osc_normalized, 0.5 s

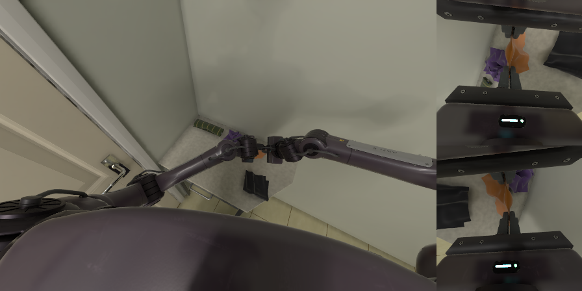R 514 -157 950, 48 20 -85, 86 9 51, 3. L 506 -79 948, 51 -14 -85, -86 -8 -51, 3. Base. Head 9 57. Camera 124 9 1553, 53 8 -84, 15 -99 0

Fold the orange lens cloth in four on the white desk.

[0.310, -0.257, -0.138, -0.013, -0.267, -0.257, 0.98, 0.390, -0.262, -0.143, -0.002, -0.258, -0.266, 0.97, 0.000, 0.000, 0.000, 0.000, 0.000]
